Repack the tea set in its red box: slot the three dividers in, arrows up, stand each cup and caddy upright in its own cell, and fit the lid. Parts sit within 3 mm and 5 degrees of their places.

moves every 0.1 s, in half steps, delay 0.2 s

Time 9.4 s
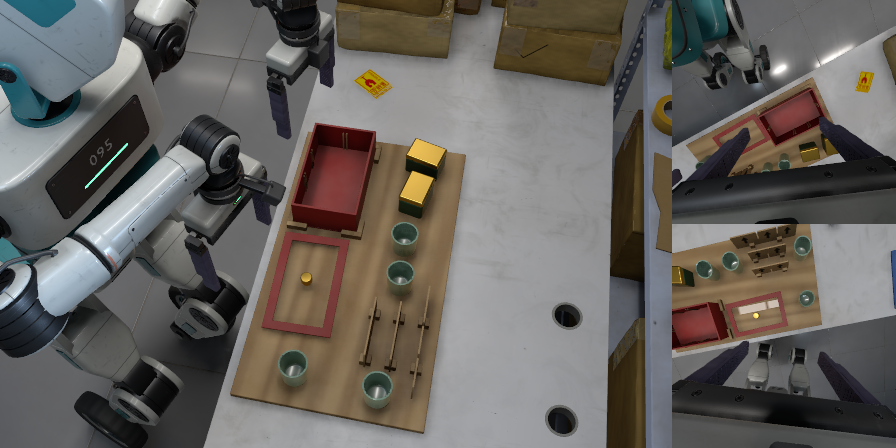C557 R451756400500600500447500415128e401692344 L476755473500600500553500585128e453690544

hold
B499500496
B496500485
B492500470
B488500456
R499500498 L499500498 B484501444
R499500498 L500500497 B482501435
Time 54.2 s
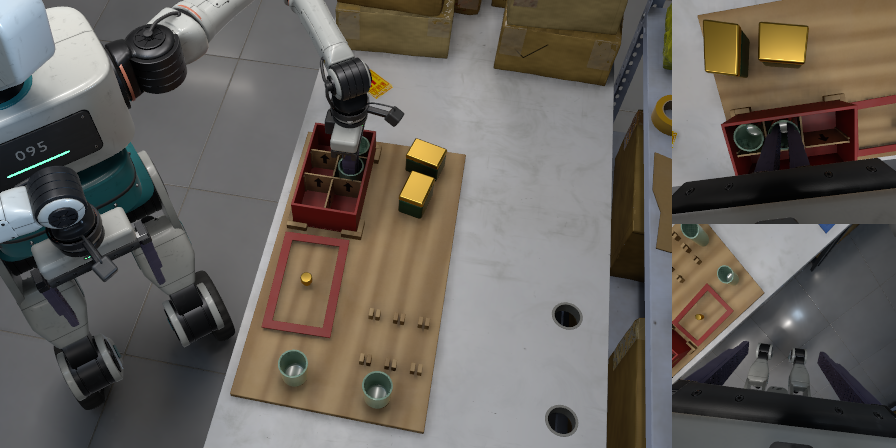C557 R405756381500600500413500451128e335692355 L495807474500600500478500402012e461728540

hold
hold
hold
L500500500500500500494
hold
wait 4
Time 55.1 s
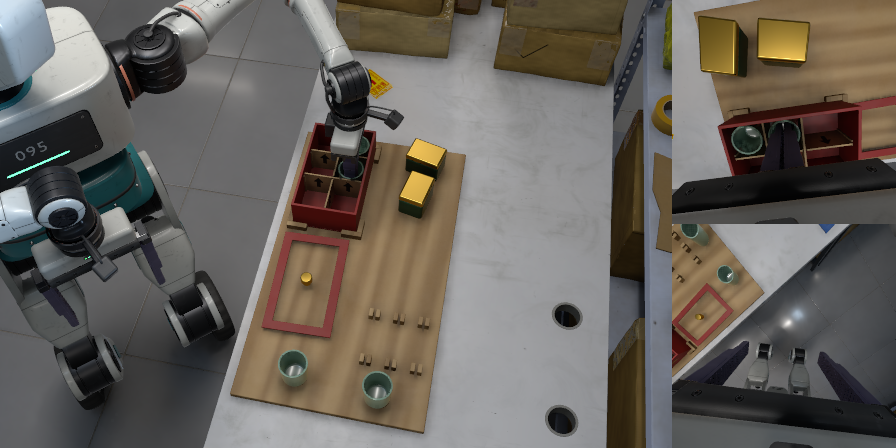C557 R405756381500600500413500451128e335692355 L496808474500600500478500402002e462728540

L500484500
L500456500
L500434497e497506502
L500426493e505508497
L502434469
L505450428
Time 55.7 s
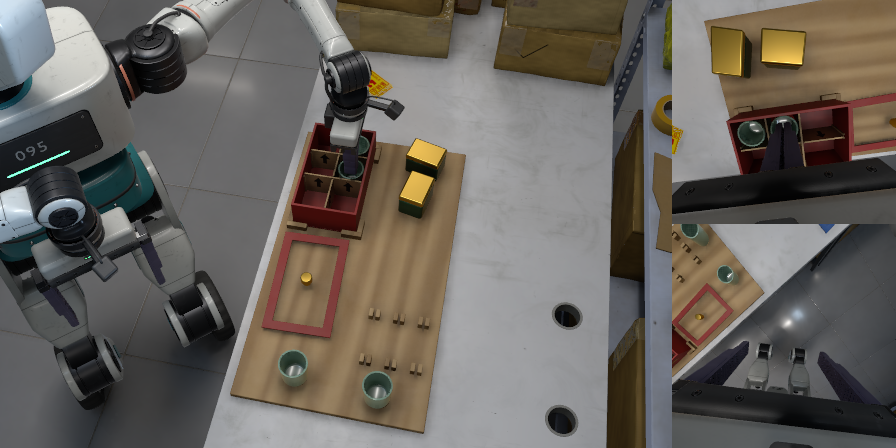C557 R405756381500600500413500451128e335692355 L496800474500600500478500402002e461728541

L509464395
L510478383
L511488377
L510494375
L511496374
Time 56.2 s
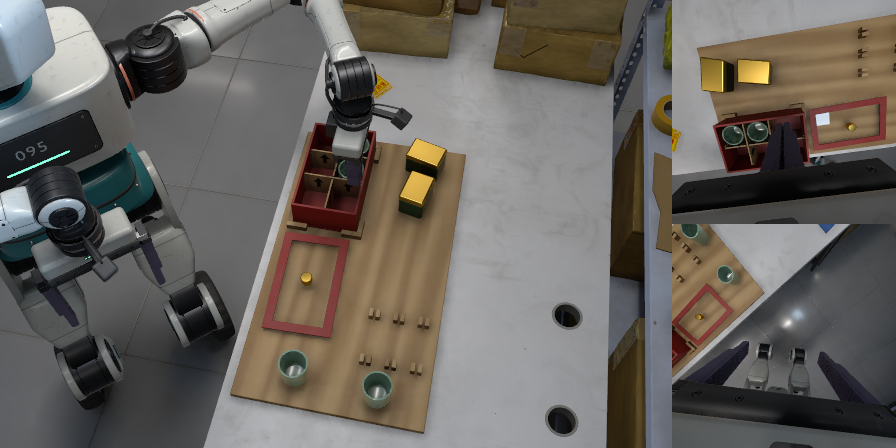C557 R405756381500600500413500451128e335692355 L497787453500600500478500402002e477727525

L511500374
Re500500500 L510502375e532494382
L510506375
L511506374497500500500
L511512374
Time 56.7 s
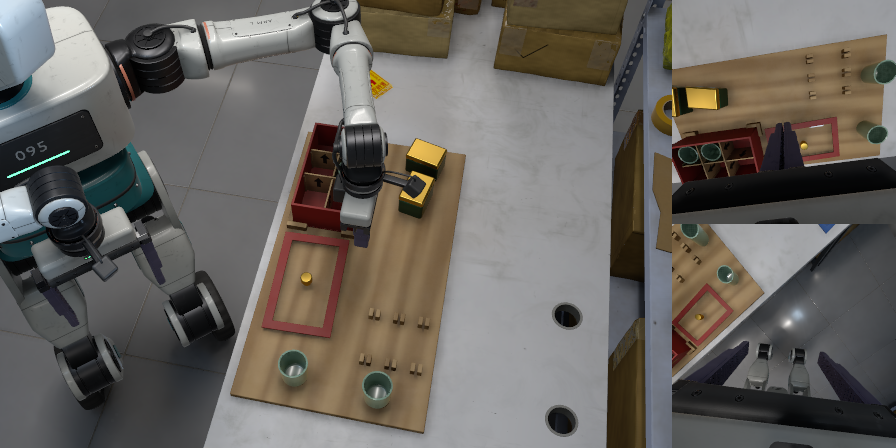C557 R405756381500600500413500451128e335692355 L500786419499600501479501402002e491727493

L513514373
L513518376
L512522379
L512528386
L511534401
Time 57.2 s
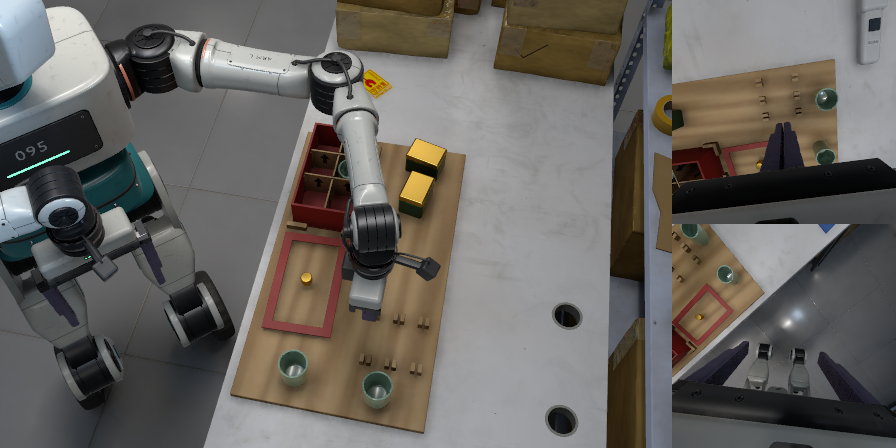C557 R405756381500600500413500451128e335692355 L502789385498600500479500402002e489728458

L509536430
L508530460
L508516484
hold
hold
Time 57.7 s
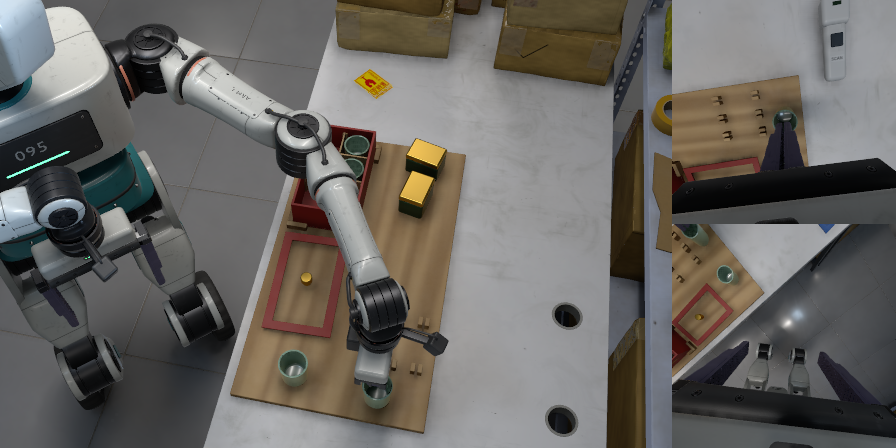C557 R405756381500600500413500451128e335692355 L503798362499600500479500402002e477730432

hold
L503524500
L503548500
L501554502
L501542502
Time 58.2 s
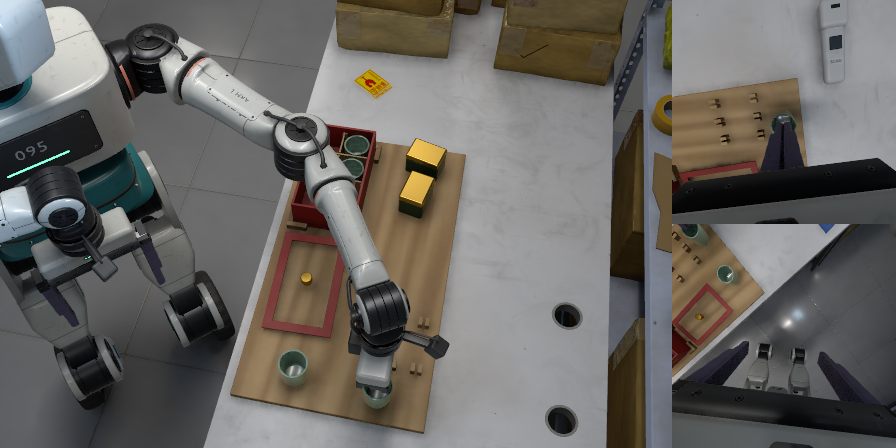C557 R405756381500600500413500451128e335692355 L504800362500600500479499402002e476731431

L500524500
L500508500
hold
hold
L500500500500500500511
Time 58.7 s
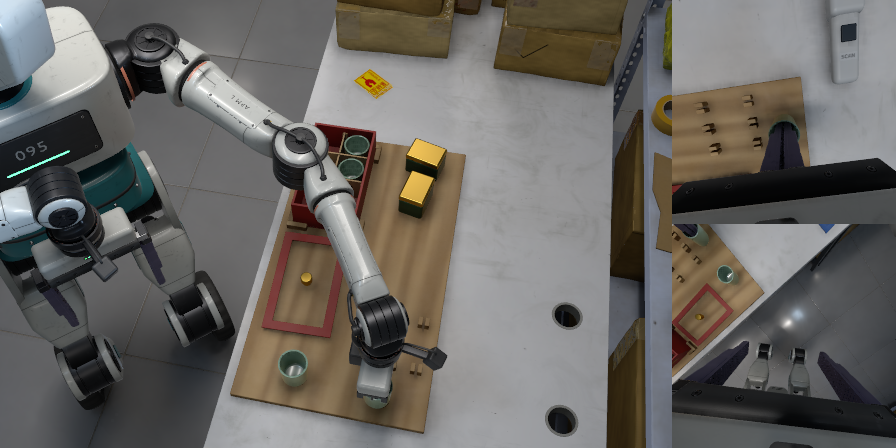C557 R405756381500600500413500451128e335692355 L505809362500600500479500402002e476736431

hold
hold
hold
hold
hold
L499484506
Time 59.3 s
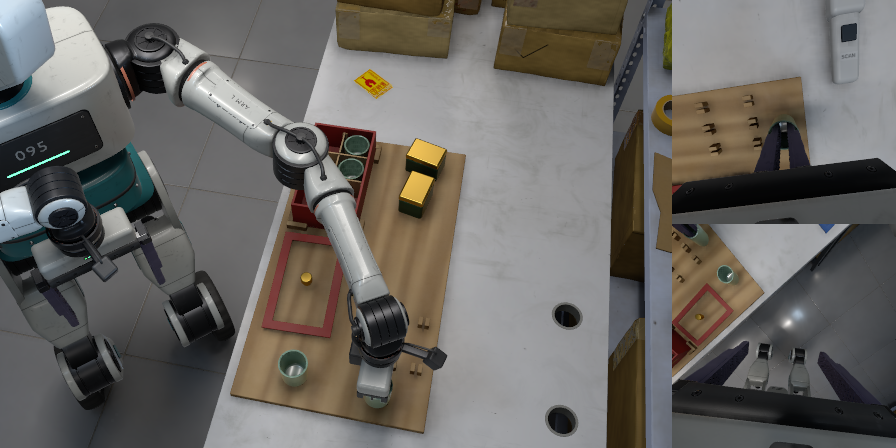C557 R405756381500600500413500451128e335692355 L505809362500600500479500402012e476736431

L498454514
L494432533
L488432562
L482438589
L479448608e548476620
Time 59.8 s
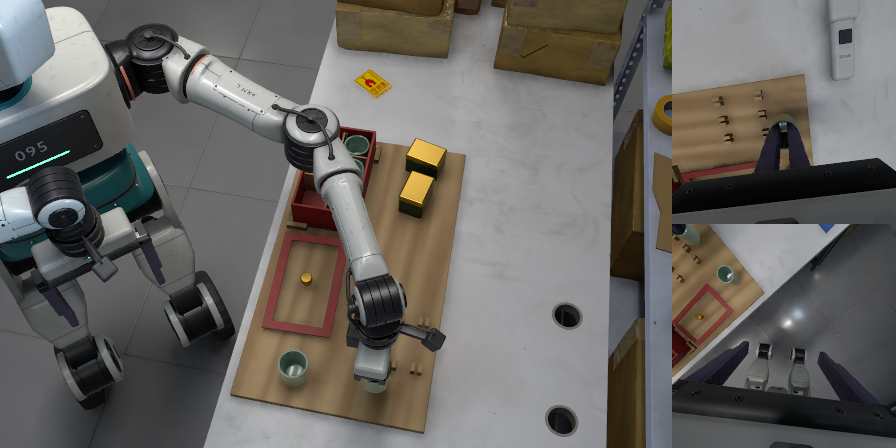C557 R405756381500600500413500451128e335692355 L503799367500600499478499402012e480732437

L475456621e536480627
L472466627e524486628
L473474632
L473480632
L472484633
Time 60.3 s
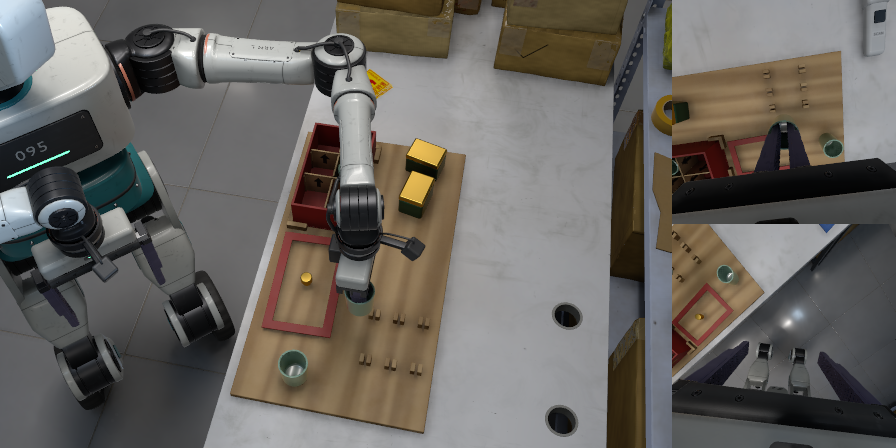C557 R405757381500600500413500451128e335692355 L497787398501600499478499402012e492726470

L472488633
L473492632
L474498633
L473500634
L472504633
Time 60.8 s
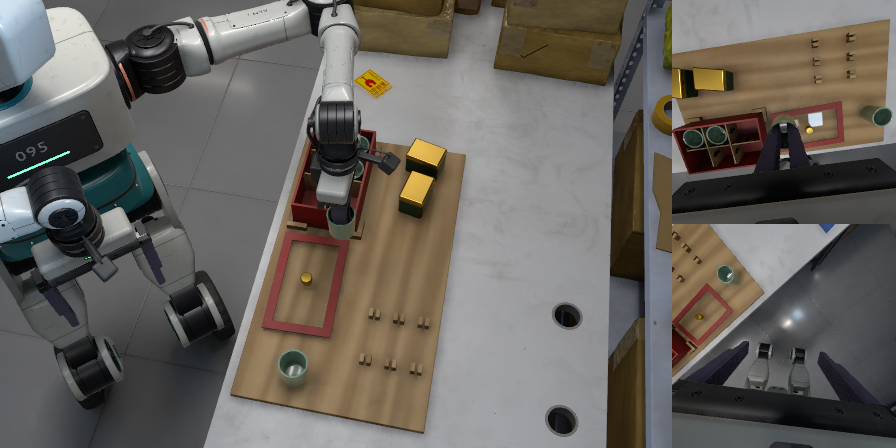C557 R405756381500600500413500451128e335693355 L490783434500600499479499402012e487727505

Re500498500 L472510630e406512616
L472520627e393516608
L476530615e392512586
L483544580e419506555
L493558542e454500528
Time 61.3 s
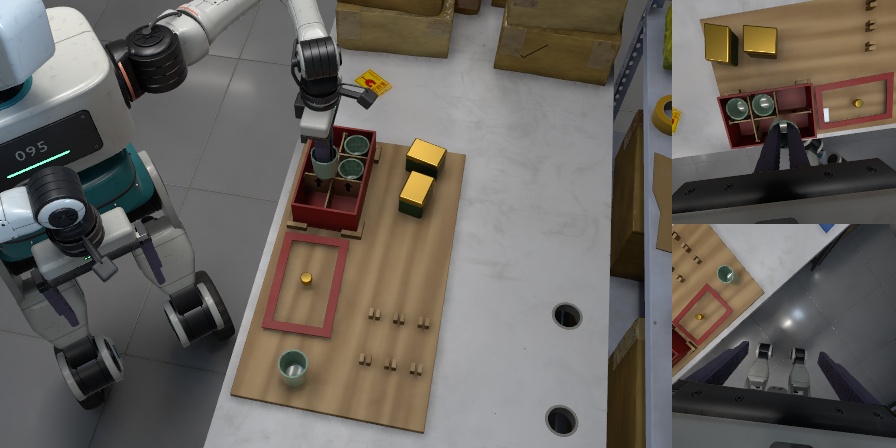C557 R405756381500600500413500451128e335692355 L483787469500600499479499402012e464730538

Re502502499 L497574517e483496510
Re500492503 L501578504e500496500
L500564500e507498495
L500542500
L500520500
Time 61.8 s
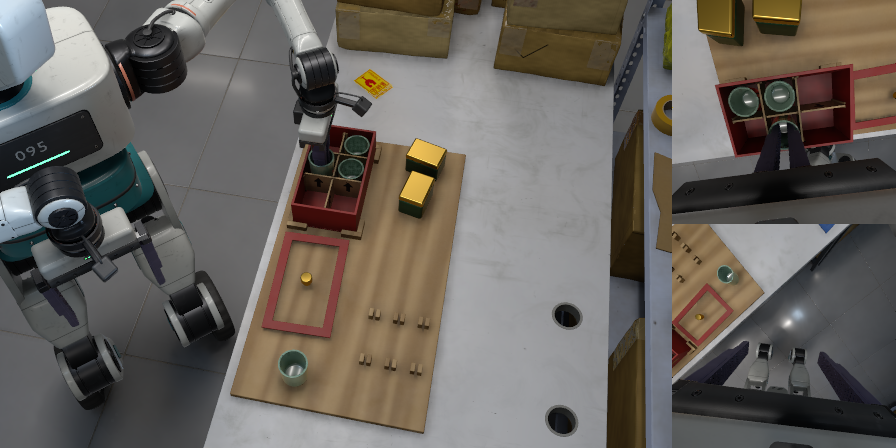C557 R405756381500600500413500451128e335692355 L481805477499600500478500402012e452730547

hold
hold
L500502500500500500495
hold
hold
hold
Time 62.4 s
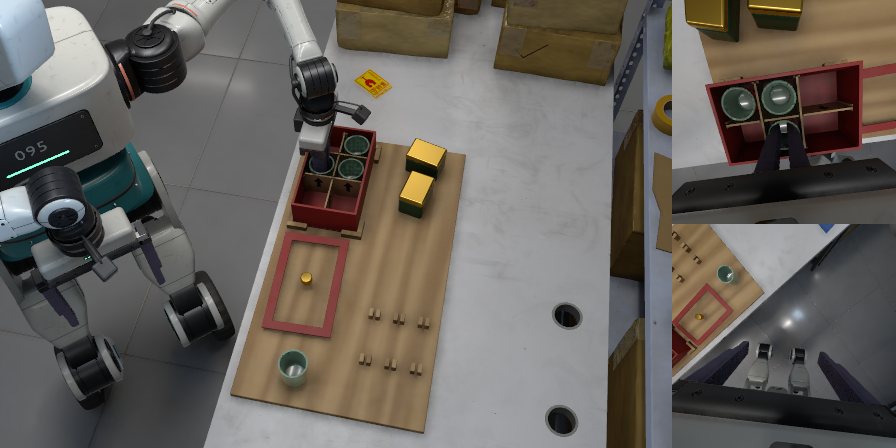C557 R405756381500600500413500451128e335692355 L481808477500600500478500402012e452730546

hold
L500480500
L500448500
L500432497
L499432491e508510494
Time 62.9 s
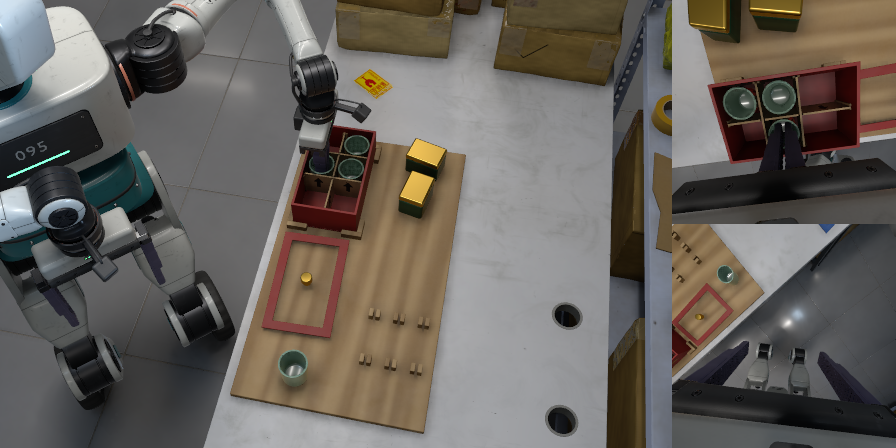C557 R405756381500600500413500451128e335692355 L481806477500600500478500402004e452730546

L495446462
L492464423
L489478390
L487488374
L485494368
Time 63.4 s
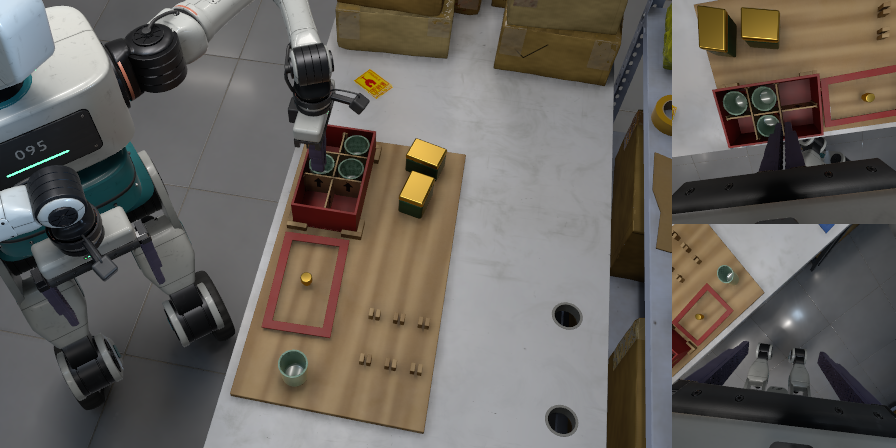C557 R405756381500600500413500451128e335691355 L480791466500600500478500402004e460730541

L485498368
L485502368
L485504368
L485506368
Re501500502 L485508368e523494363
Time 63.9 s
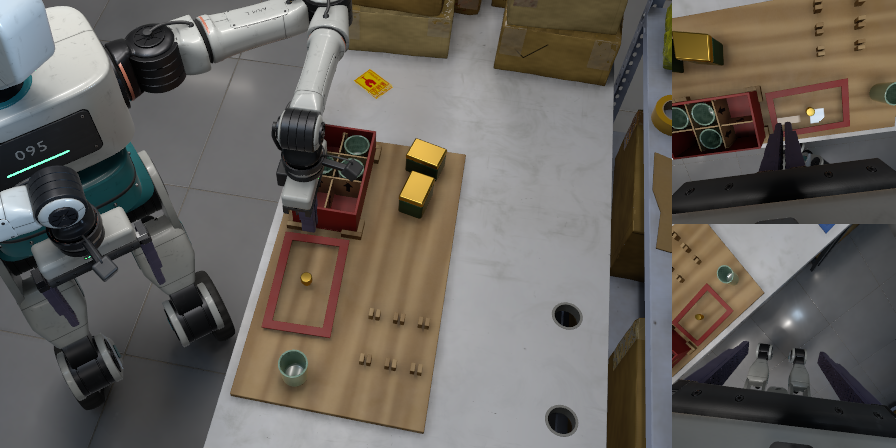C557 R405756381500600500413500451128e335691355 L476790430499600500479500402004e487727508

L487510367e510492368
L487510367
L486516370
L488520372
L490524392
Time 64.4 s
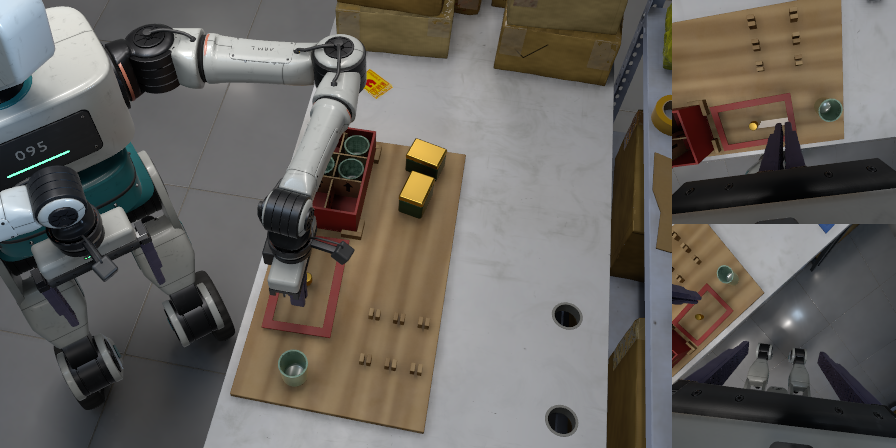C557 R405756381500600500413500451128e335691355 L471793394499600501479501402004e492727470

L493528421
L500522456
L503510483
hold
hold
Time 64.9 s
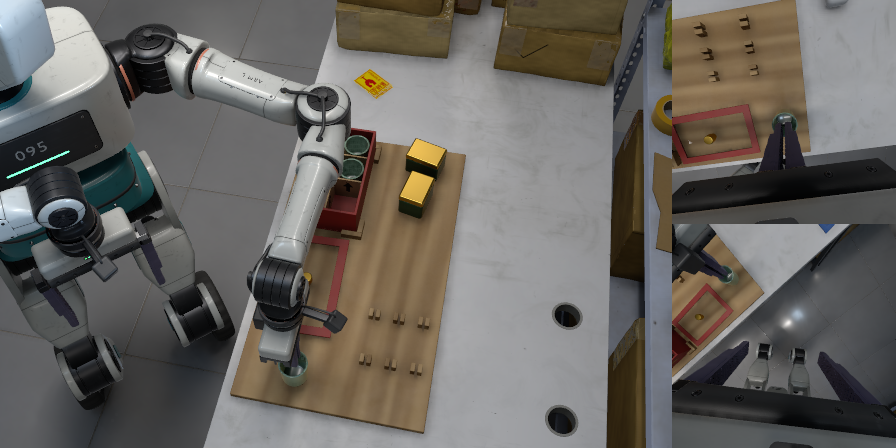C557 R405756381500600500413500451128e335691355 L469799372499600500479500402004e485729446

hold
hold
L500522500
L500544500
L500550500
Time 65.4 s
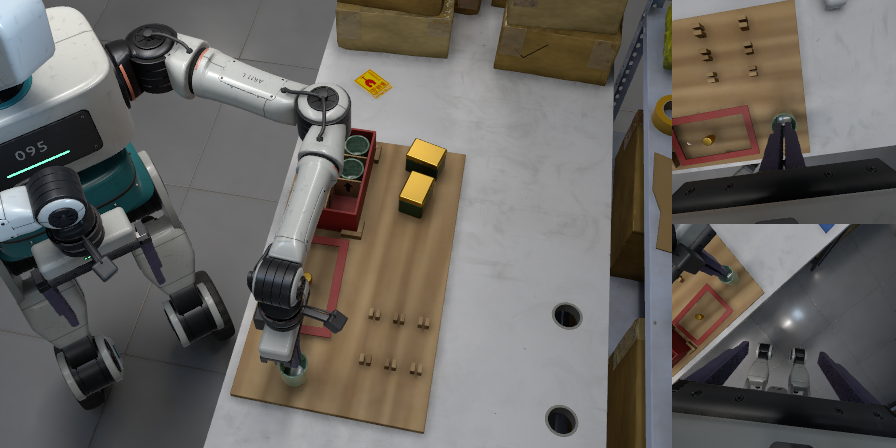C557 R405756381500600500413500451128e335691355 L469799372500600499478499402004e485729446

L499542498
L500524500
hold
hold
hold
